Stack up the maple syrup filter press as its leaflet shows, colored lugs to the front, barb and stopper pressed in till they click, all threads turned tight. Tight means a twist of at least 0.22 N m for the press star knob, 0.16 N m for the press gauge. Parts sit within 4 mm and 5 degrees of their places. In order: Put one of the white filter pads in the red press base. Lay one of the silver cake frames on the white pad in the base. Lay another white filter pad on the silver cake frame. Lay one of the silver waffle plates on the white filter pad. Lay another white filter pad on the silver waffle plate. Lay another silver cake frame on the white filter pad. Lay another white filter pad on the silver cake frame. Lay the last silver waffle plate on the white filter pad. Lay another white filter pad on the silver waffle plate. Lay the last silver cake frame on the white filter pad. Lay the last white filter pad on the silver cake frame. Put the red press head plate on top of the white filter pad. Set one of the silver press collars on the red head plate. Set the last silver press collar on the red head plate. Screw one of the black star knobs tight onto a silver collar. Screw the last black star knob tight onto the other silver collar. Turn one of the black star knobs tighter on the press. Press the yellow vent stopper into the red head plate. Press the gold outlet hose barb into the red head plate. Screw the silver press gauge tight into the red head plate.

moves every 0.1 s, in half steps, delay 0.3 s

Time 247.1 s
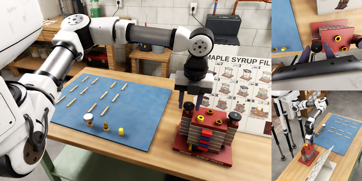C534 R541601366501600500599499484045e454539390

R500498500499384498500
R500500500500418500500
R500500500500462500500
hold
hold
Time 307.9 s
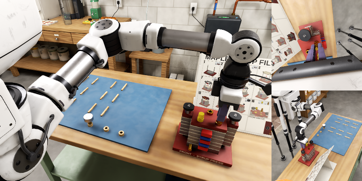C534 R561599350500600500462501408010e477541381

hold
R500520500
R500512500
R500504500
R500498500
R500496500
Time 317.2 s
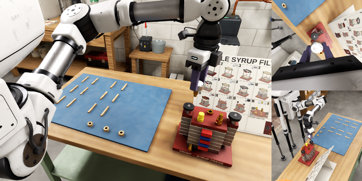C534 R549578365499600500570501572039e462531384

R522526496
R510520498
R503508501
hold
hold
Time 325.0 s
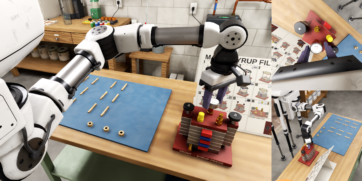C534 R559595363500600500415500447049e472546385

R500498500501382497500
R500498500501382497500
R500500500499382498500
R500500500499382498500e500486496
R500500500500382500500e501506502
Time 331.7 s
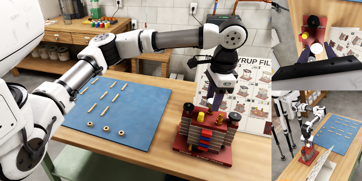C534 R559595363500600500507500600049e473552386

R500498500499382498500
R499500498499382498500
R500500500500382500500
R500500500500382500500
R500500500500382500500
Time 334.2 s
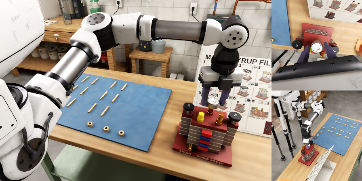C534 R559595363500600500600500510049e471537382

R500500500500418500500
hold
R500500500500492500500
R500500500
hold
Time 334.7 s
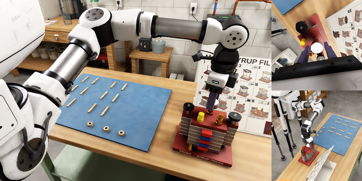C534 R559595363500600500557500582049e471533381

R500500500500502500477
R500500500
hold
hold
hold
hold
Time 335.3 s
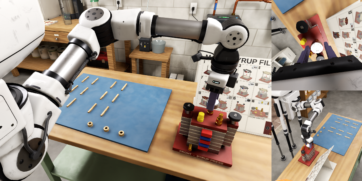C534 R559595363500600500556500583049e471533381

R500500500500516500500
R500500500500558500500
R500500500500598500500
R499500498500616500500
R499502498501618502500
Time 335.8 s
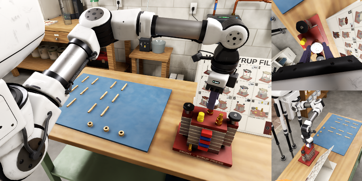C534 R559595363500600500559500581038e471533381

R499502498499618503500
R499502498499618503500
R499502498499618503500
R499502498501618502500
R499502498501618502500
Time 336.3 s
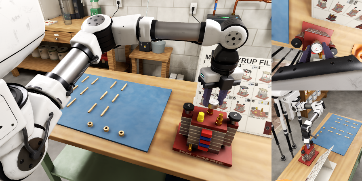C534 R559595363501600500600499500038e471539383

R499502498502618504500
R499502498502618504500
R499502498502618504500e508524503
R499502498501618502500
R499502498501620502500
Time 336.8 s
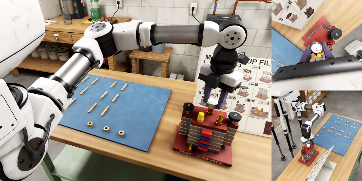C534 R559595363501600500543499410038e472545385

R499502498501620502500
R500502500501618502500
R500502500501618502500
R500502500501618502500
R500502500501618502500
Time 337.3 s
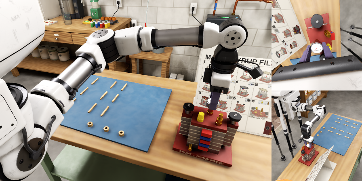C534 R559595363501600499454500411038e473549386

R500502500501618502500
R500502500501618502500e502500499
R500502500501618502500e499490498
R500502500501618502500
R500502500501618502500
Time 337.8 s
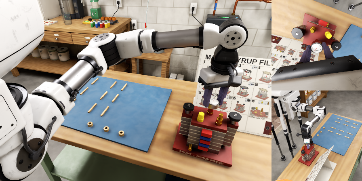C534 R559595363500600499400500493038e473552386

R500502500501620502500
R502502499501620502500
R502502499501618502500
R502502499501600502500
R502502499503560501500
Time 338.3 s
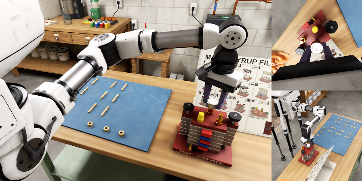C534 R559595363500600499442501582038e473553386

hold
hold
hold
R500500500500500500500
hold
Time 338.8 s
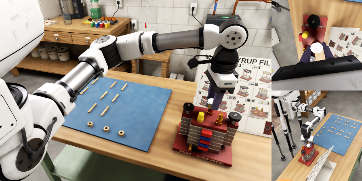C534 R559595363500600500506500600038e474554386

hold
hold
R502500499500500500511
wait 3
R500500500500490500500
R500502500502454499500
R500502500502418499500
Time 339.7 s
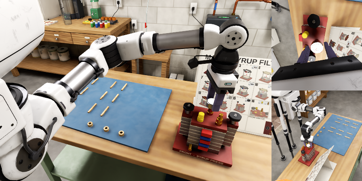C534 R559595363500600499507501600049e474554386

R500500500502400499500
R500500500500396500500
R500500500499396498500
R500500500499396498500
R498500501499396498500
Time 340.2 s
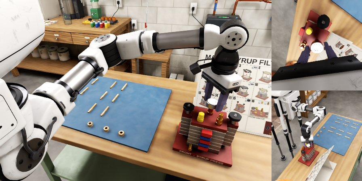C534 R559595363500600500461500592049e474553386

R500500500500394500500
R500500500500394500500
R500500500499396498500
R498500501499396498500
R500500500500396500500
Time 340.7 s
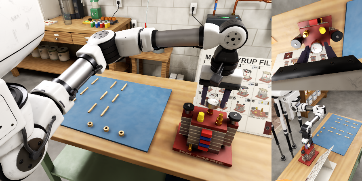C534 R559595363500600500403500526049e473550386

R502500499500396500500
R500500500502406499500
R498500501500440500500
R500498500499476498500
hold
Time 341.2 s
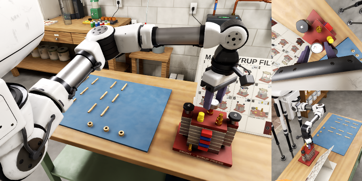C534 R559595363500600500420500440049e472546385

R500500500
R500500500500500500477
hold
R500500500
hold
hold
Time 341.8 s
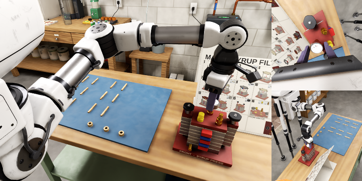C534 R559595363500600500439500421049e472544385

hold
hold
R500500500500524500500
R500500500501562502500
R500500500501592502500
R500500500501600502500
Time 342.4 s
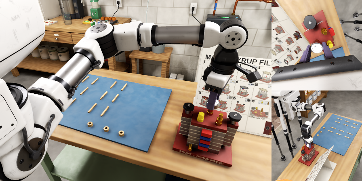C534 R559595363500600500439500421038e472544385

R500500500501602502500
R500502500501602502500
R500502500501602502500
R500502500501600502500
R500502500501600502500
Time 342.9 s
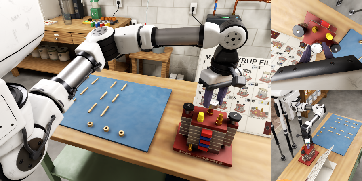C534 R559595363500600500402500480038e472547385

R500502500501602502500
R500502500501578502500
R500502500501540502500
hold
hold
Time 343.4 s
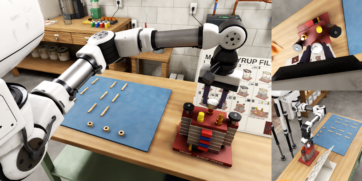C534 R559595363501600500422501562038e473551386

R500502500501502502510
hold
hold
hold
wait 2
R500498500
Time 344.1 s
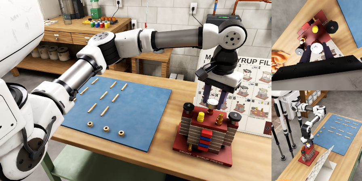C534 R559595363501600499433501574038e473551386

R500488500
R500470500
R497446495
R496428486e498444486
R486428467e495440485
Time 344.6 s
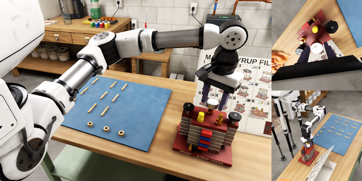C534 R559595363500600500434500575048e473551386

R475444441
R469464424
R469478424
R475488437
R481492454
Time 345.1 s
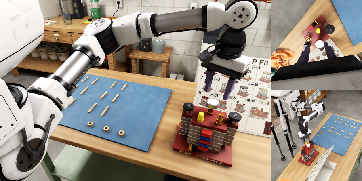C534 R556580356500600500434500575048e472540383

R489496472
hold
hold
hold
hold
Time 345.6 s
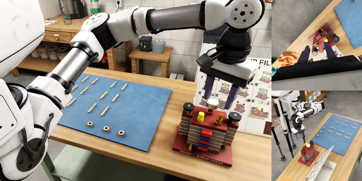C534 R550576343500600500434500575048e472537382

hold
hold
hold
hold
hold
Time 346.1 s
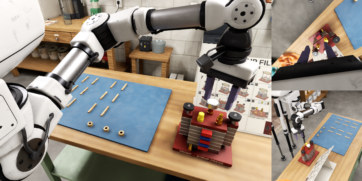C534 R550576342500600500434500575048e472537382

hold
hold
hold
hold
hold
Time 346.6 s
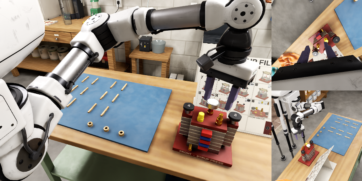C534 R550577342500600500434500575048e472537382

done
